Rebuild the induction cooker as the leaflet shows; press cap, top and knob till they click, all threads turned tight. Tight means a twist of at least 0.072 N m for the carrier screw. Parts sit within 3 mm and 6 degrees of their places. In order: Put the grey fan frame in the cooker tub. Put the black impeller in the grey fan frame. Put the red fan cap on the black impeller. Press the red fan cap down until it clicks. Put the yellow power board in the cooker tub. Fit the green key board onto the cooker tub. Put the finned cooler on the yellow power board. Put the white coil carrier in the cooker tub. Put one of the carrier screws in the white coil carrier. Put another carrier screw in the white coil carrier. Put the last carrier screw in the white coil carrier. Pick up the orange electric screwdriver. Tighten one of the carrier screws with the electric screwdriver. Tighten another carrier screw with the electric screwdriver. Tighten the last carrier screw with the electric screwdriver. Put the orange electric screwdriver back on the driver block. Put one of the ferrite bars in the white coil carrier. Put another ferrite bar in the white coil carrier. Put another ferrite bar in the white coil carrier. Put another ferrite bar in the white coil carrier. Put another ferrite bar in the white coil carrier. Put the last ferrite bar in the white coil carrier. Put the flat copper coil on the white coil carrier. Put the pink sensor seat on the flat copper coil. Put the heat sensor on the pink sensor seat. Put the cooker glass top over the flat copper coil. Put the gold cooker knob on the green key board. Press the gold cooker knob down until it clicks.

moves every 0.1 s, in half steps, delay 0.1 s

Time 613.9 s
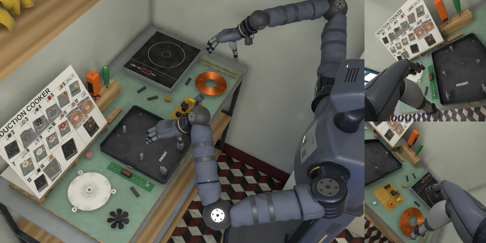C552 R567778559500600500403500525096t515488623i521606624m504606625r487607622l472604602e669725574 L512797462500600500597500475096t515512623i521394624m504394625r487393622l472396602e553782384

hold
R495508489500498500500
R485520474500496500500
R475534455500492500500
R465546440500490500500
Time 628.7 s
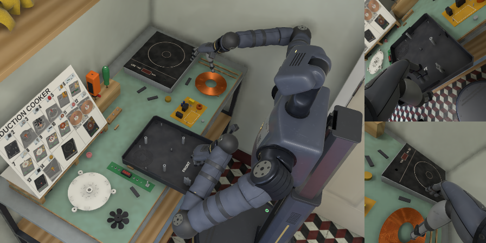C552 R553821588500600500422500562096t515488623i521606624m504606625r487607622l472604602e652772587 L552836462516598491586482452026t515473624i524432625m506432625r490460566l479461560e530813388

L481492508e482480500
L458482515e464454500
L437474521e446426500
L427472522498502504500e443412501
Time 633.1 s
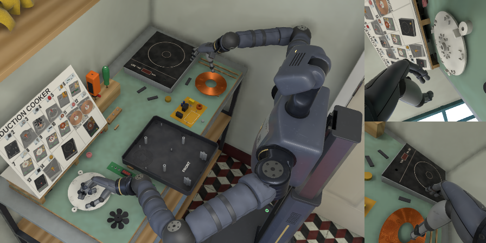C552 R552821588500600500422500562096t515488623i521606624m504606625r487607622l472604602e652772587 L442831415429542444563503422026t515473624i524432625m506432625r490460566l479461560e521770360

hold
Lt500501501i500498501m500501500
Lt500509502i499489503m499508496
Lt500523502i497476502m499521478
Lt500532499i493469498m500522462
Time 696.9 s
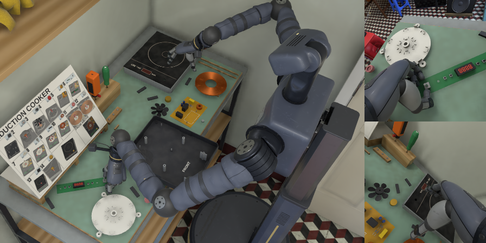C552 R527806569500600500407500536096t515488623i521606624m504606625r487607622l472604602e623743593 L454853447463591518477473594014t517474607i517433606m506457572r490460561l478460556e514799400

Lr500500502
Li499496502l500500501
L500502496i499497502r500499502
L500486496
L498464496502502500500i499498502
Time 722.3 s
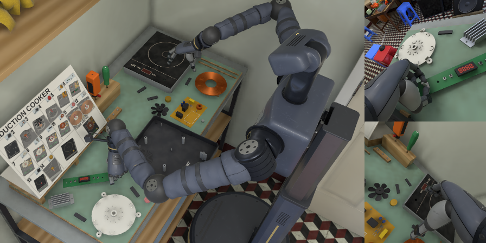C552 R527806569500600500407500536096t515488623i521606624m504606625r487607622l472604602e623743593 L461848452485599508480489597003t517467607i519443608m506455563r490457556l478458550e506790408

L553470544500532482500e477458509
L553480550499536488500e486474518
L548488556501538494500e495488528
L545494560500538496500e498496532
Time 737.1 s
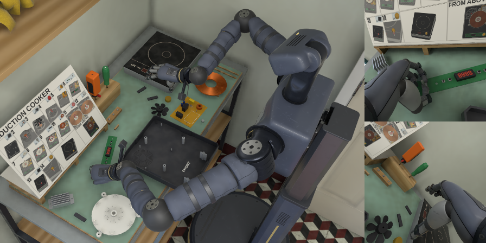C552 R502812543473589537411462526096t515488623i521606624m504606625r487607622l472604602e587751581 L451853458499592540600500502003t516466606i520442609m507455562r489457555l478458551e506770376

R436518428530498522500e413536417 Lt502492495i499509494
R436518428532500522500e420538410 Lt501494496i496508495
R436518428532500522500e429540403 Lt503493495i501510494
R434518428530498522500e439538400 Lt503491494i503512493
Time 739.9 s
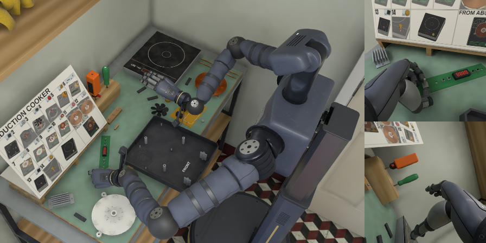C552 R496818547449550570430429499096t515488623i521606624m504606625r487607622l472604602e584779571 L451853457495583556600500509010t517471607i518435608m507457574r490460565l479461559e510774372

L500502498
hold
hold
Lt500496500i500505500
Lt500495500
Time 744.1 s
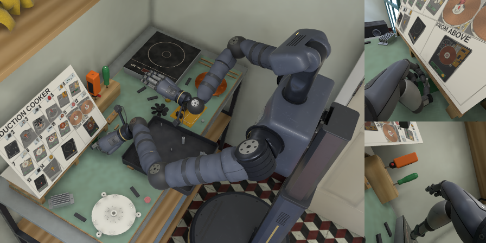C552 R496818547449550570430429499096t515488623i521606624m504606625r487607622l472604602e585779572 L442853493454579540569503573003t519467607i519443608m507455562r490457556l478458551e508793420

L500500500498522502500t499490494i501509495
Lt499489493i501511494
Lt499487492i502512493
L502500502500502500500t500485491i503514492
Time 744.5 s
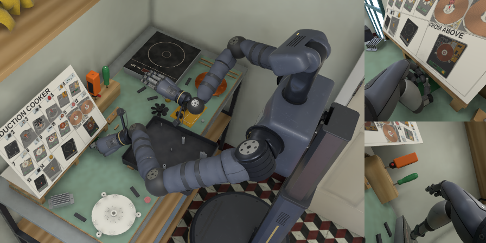C552 R496818547449550570430429499096t515488623i521606624m504606625r487607622l472604602e585779572 L442853493460579546579505561004t520467607i518442608m507455562r490457556l478458551e506791415

Lt499484490i502515492
L500500502
L505502495498504500500
L509502489498506500500
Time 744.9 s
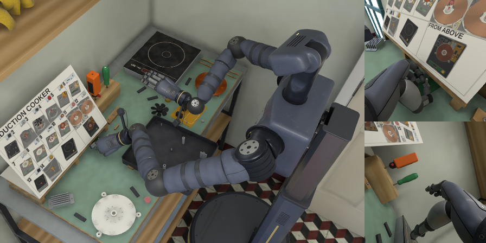C552 R496818547449550570430429499096t515488623i521606624m504606625r487607622l472604602e585779572 L442853493460579546580505560004t519467607i518442608m507455562r490457556l478458551e506791414

L510502483500508500500
L509502479500508500500
L505502478500510500500
L499502478500514500500
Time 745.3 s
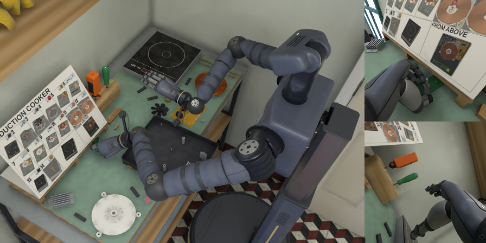C552 R496818547449550570430429499096t515488623i521606624m504606625r487607622l472604602e585779572 L444853490462579548582505557004t520467607i518442608m507455562r490457556l478458551e506791409

L497502475500516500500
L497502473500516500500
L495502475500516500500
L493502475500516500500
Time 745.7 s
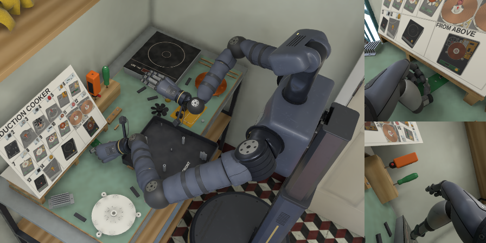C552 R496818547449550570430429499096t515488623i521606624m504606625r487607622l472604602e585779572 L444853485467579551588505548004t520467607i518442608m507455562r490457556l478458551e506789401

L493502475500516500500
L493502475500518500500e498480468
L493502473500520500500
L491502471500520500500
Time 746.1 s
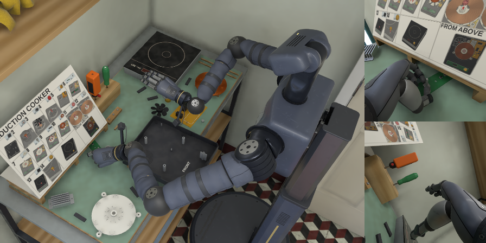C552 R496818547449550570430429499096t515488623i521606624m504606625r487607622l472604602e585779572 L443853481472579555592505539004t520467607i518442608m507455562r490457556l478458551e506786394

L493502471500522500500
L493502471500522500500
L497502471500520500500
L501502472500518498500
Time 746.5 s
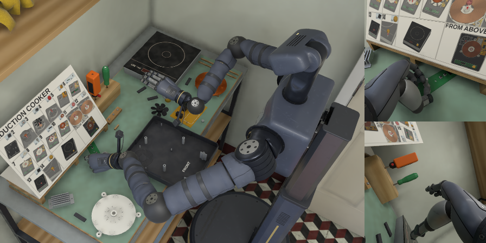C552 R496818547449550570430429499096t515488623i521606624m504606625r487607622l472604602e585779572 L442853476480579558597505525004t520467607i518442608m507455562r490457556l478458551e506783387

L505502474500516498500
L509502475500514498500
L511502473498512498500
L513502473500512498500
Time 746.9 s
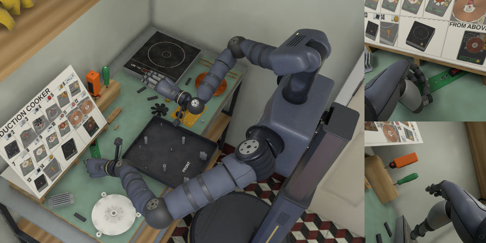C552 R496818547449550570430429499096t515488623i521606624m504606625r487607622l472604602e585779572 L443853470489579560599504512003t519467607i518442608m507455562r490457556l478458551e508780381

L515502478500510498500
L516502480500506498500
L518502480500506498500
L520504480
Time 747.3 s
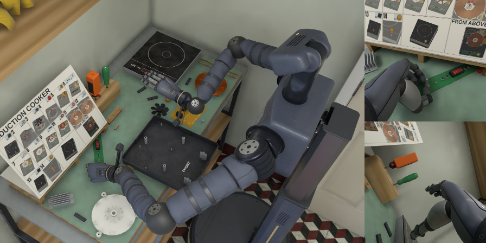C552 R496818547449550570430429499096t515488623i521606624m504606625r487607622l472604602e585779572 L447853465494579561600503506003t518467607i519442608m507455562r490457556l478458551e509777376

L520504482500504498500
L518504482500504498500
Lt500484489
L503504494498502500500
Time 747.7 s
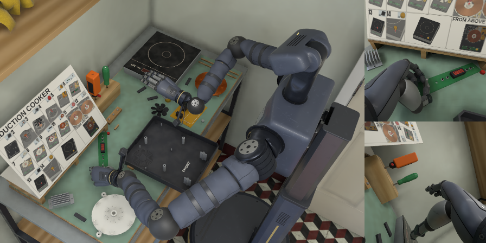C552 R497818547449550570430429499096t515488623i521606624m504606625r487607622l472604602e585779572 L451853461497579561600502503003t518467607i519442608m507455562r490457556l478458551e511776372

hold
hold
R486500480
R469500458e464506468
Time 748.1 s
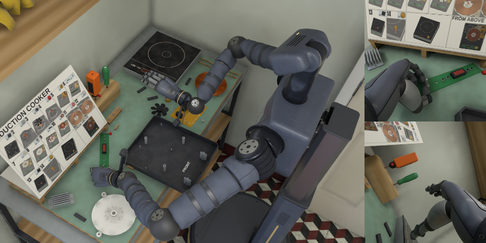C552 R497818547449550570430429499096t515488623i521606624m504606625r487607622l472604602e585779572 L451853460498579561600502502003t518467607i519442608m507455562r490457556l478458551e511776371

R451500434e446510447 Le498494502
R441498419e440514431
R436500412e441516421
R436502412e445514415
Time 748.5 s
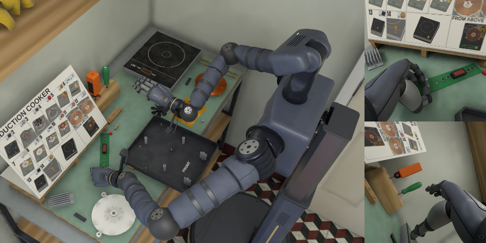C552 R489818537449550570430429499096t515488623i521606624m504606625r487607622l472604602e575781561 L451853460498580561600502502003t518467607i519442608m507455562r490457556l478458551e511775371

R440508414e454514414
R447514423e468526416
R460528445e490538432
R476540467e506544450
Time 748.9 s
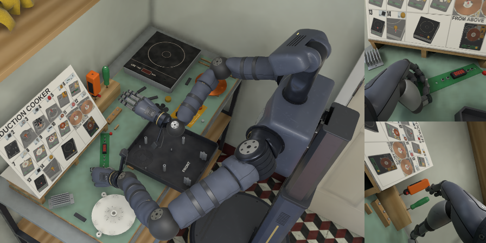C552 R475820517449550570429429499096t515488623i521606624m504606625r487607622l472604602e565785542 L451853460498579561600502502003t518467607i519442608m507455562r490457556l478458551e511775371

R489544487e514544465
R496542496e519538478
R500526500e513522489
R500510500
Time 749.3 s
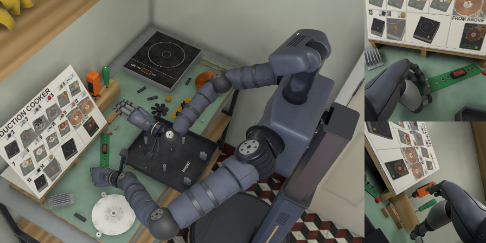C552 R471828512449550570429429499096t515488623i521606624m504606625r487607622l472604602e567794533 L451853460498580561600502502003t518467607i519442608m507455562r490457556l478458551e511775371

hold
hold
R518498500e515514514 L500504502500492500500
R540496501e529524528 L500504504500482500500
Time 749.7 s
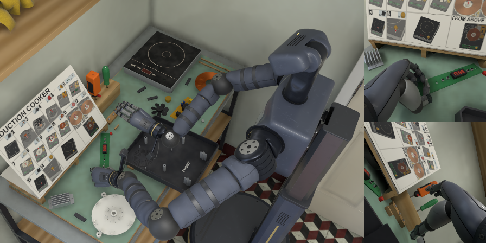C552 R472829512449550570430429499096t515488623i521606624m504606625r487607622l472604602e567795533 L451853460497579561600502502003t518467607i519442608m507455562r490457556l478458551e511775371

R556496503e534522536 L501504508500474498500
R560494505 L500504514500466498500
R562494503 L498504516500462498500
R562496503 L498504516500462498500
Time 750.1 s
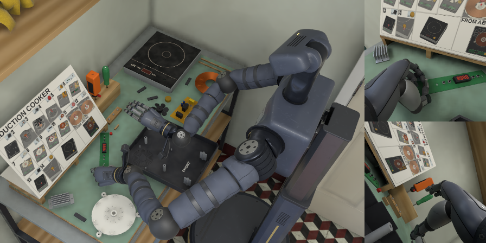C552 R484828512448550570430429499096t515488623i521606624m504606625r487607622l472604602e573799540 L451852462485579559597501522003t516466606i519442609m507455562r490457556l478458551e511778373

R554496502 L500504514498462498500
R542496503 L500504518500462498500
R522498503 L501506528500464498500t505486491i503516490e490526551
R506502503 L504506539500466498500e489526561
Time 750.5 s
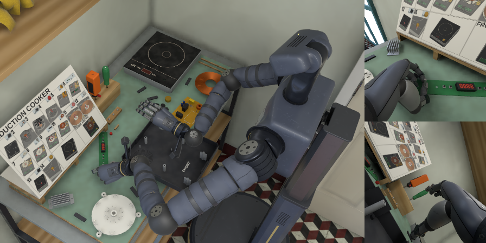C552 R495827512448549570430429498096t515488623i521606624m504606625r487607622l472604602e579801546 L451852463471580553588501548002t513464604i518440610m507455562r490457556l478458551e510783379

L506504551500468498500t506489495e490530569
R498502504 L509504561502472498500t505491498i504519488e491532577
L506500555502478500500t502492499i502511494
L501502564502486500500
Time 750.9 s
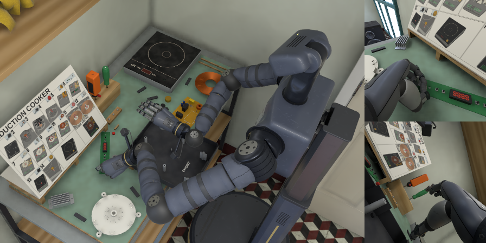C552 R495827512449549570430429498096t515488623i521606624m504606625r487607622l472604602e579801546 L451853467461580545576501566000t517459601i519448605m507453562r490457556l478458551e509788390

L499502506500500500500t502492497i502512493 B500500500
Lt502491496i502514492
hold
Lt503489494i502513492
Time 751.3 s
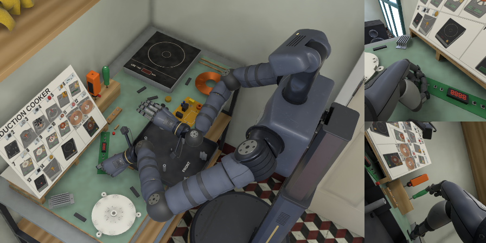C552 R495827513449550570430429499096t515488623i521606624m504606625r487607622l472604602e579801546 L451853468458580544573500569000t517458603i520449606m507454563r490457556l478458551e509790392

hold
L501502508t502490494i502512492
R500502502 L503488510t502494497i502508495m499499497r500499498l500499498
L503470512t501499499i501504498m499500498l500500499
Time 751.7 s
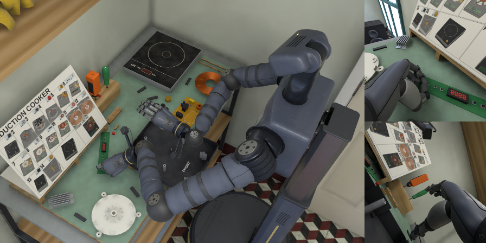C552 R495827513449550570430429498096t515488623i521606624m504606625r487607622l472604602e579801546 L451852468458580544573500569000t517458604i520450607m507454563r490457556l478458551e509790392

R500500500 L501460512500508500500t501501500i501500499m499501500r500500499
L501464510500514500500t501508502i500491500m499504504r500503503l501503503e490474485
R502500504 L498476502500524500500t500512501i498484500m500503510r500503511l501503509
L495490493500534500500t500514503i498484501m500500508
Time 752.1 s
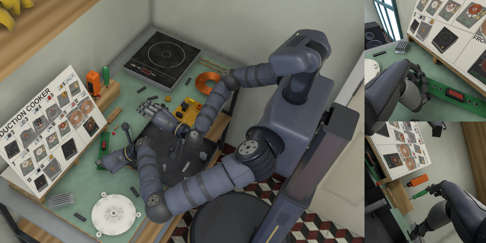C552 R495827512449550570430429498096t515488623i521606624m504606625r487607622l472604602e579801546 L451846469462580547577500563000t517463605i520444607m506456565r490459556l478460551e508786389

L492498485500538500500i498489501m500500506
L492498481502538500500t500504500i499497500m500499505r500500502
L492498481502538500500i499501500m500500503r500500501l500500501
R500500500 L494500485502540500500t500499500r500500501
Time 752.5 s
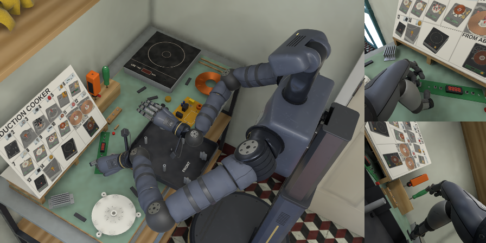C552 R495827513449550570430429498096t515488623i521606624m504606625r487607622l472604602e579801546 L451845467474580554590500543016t517474607i518431608m507457573r490460565l478461558e509781380

L492500485502540500500
L492500485502538500500i500501500
L493500487502532498500t500499500e498470484
L497500492500524498500
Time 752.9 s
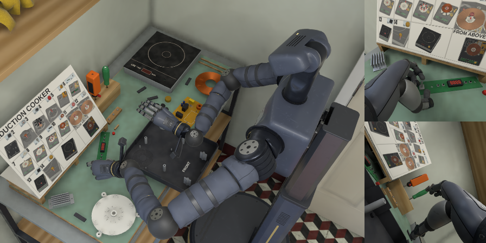C552 R495827513449550570430429498096t515488623i521606624m504606625r487607622l472604602e579801546 L450845464492579561599500513014t517473607i517433608m507456574r490460566l478461559e510776373

L497500494500514500500
L500500498
hold
hold
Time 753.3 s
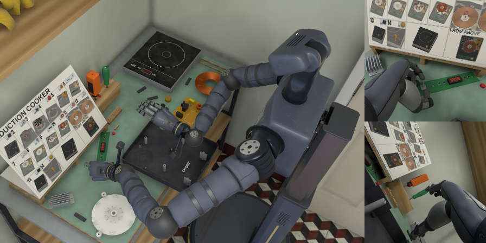C552 R495827513449550570430429498096t515488623i521606624m504606625r487607622l472604602e579801546 L449845463498579561600499504013t517473606i517433608m507456574r490460566l478461559e510772371

L492508501500506500500
L484516502500510500500
L486522500500508500500
L494526499
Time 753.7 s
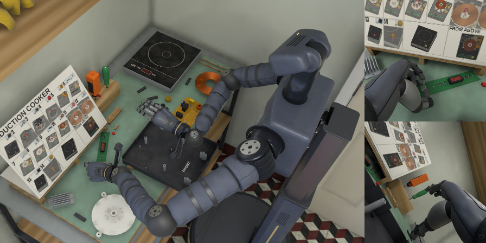C552 R495827513449550570430429498096t515488623i521606624m504606625r487607622l472604602e579801546 L448847463500579561600499500013t517473606i517433608m507456574r490460566l478461559e509772373

L500530500
L502526500
L500514498
hold
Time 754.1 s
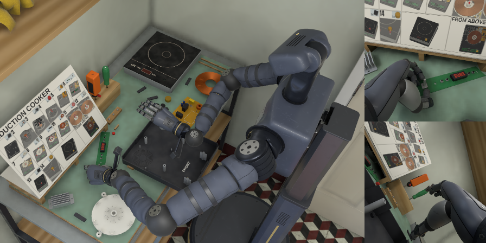C552 R495827513449550570430429498096t515488623i521606624m504606625r487607622l472604602e579801546 L447853463501579561600499499013t517473606i517433608m507456574r490460566l478461559e509776375

L500504500
Lt500497500i500504500
Lt500496500i500505500
Li501505500
Lt501497500i501505500
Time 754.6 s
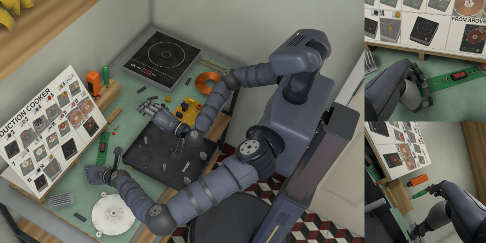C552 R495827513449550570430429498096t515488623i521606624m504606625r487607622l472604602e579801546 L447853463501579561600500499008t517470606i518437608m507456574r490460566l479461559e509776375

Li501505500
Lt500498500i500505500
Lt499497500i500505500
Lt500499499i500503498
Lt501493496i502508495m500500498r500500498l500500498
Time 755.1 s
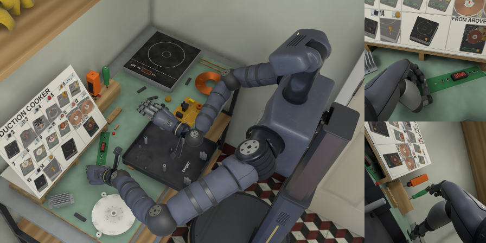C552 R495827513449550570430429498096t515488623i521606624m504606625r487607622l472604602e579801546 L447853463501579561600500499003t518467607i518442609m507456574r490460566l479461559e509776375

Lt502487492i503513491m500500497r500500497
Lt502486492i503514491m500500497r500500497l501499497
Lt501484491i503516490m500500497r500500497
Lm500500497r500500497l501499498
Lm500500497r500500497l500500498
Lm500500497r500500497l500500498
hold
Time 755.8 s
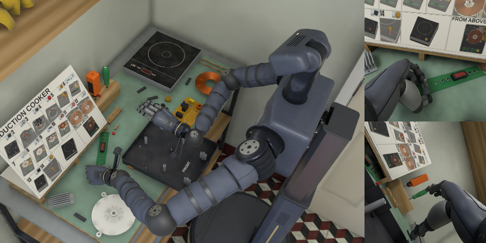C552 R495827513449550570430429498096t515488623i521606624m504606625r487607622l472604602e579801546 L447853463501579561600500499002t518467607i519443608m507456569r490460561l479460555e509776375

L503502492500494500500m500500497r500499497l500499498
L504500486498488500500
L504500486496480500500m500500497l500499498
L503500490498472500500
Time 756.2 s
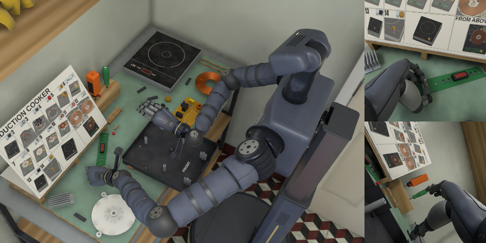C552 R495827513449550570430429498096t515488623i521606624m504606625r487607622l472604602e579801546 L447853461498580560600500504002t518467607i519442609m507456565r490459557l479459552e510777374

L506502497500468500500t501488494i502512493m500499498r499499499
L508502499500466500500t501487493i502513492e505520509
L508500501500464500500t502486493i502515491r500498499e500518514
L507500505500464500500t502485491i501516489
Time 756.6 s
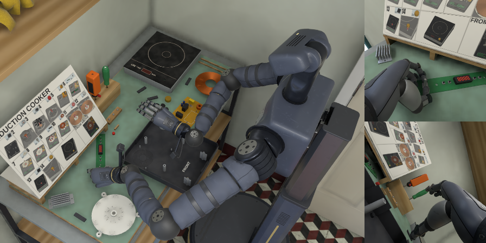C552 R495827513449550570430429498096t515488623i521606624m504606625r487607622l472604602e579801546 L448853460484580558596500528002t518466606i520442609m507455562r490458556l478458551e512781374

L510502517500464500500
L515502530500466500500
L516502538500468500500
L514502538498472500500
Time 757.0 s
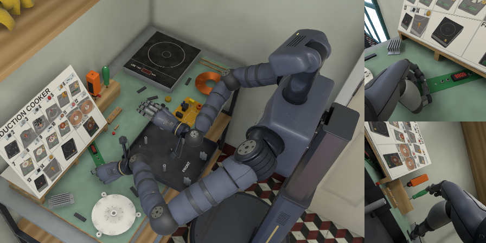C552 R495827513449550570430429498096t515488623i521606624m504606625r487607622l472604602e579801546 L450853464469580552586500551003t517467607i518442609m507455562r490457556l478458551e512786380

L511502540498476500500
L510502539500478500500e493520558
L506502535500482500500
L505502529500486500500
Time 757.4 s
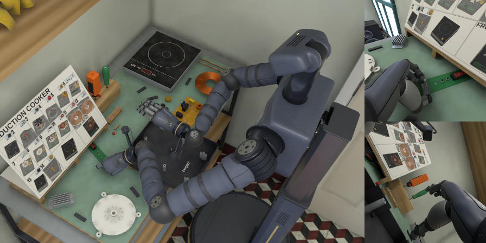C552 R495827513449550570430429498096t515488623i521606624m504606625r487607622l472604602e579801546 L451853471461580545575500566003t518467607i518442609m507455562r490457556l478458551e511792391

L502502516500492500500
hold
hold
L488502513500502500500
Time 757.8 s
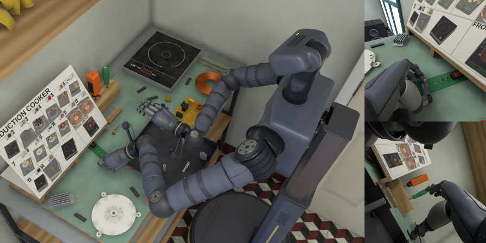C552 R495827513449550570430429498096t515488623i521606624m504606625r487607622l472604602e579801546 L452853474458580543572500569003t518467607i518442608m507455562r490457556l478458551e510794397

L477502524498506498500
L472502529498508498500
L472502529498508498500t501488493i503512493
L473502525t500490495i502510495
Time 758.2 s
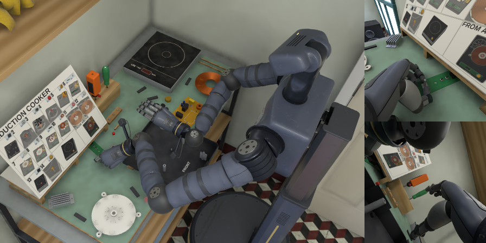C552 R495827513449550570430429498096t515488623i521606624m504606625r487607622l472604602e579801546 L448853478460581544574500567003t519467607i518443608m507455562r490457556l478458551e509794400

L475502521500502500500t499492496i499509495
L477502522t500491495i497510494e493494527
L477502522t502489495i501512493
L475504521500498500500t503488494i502514492
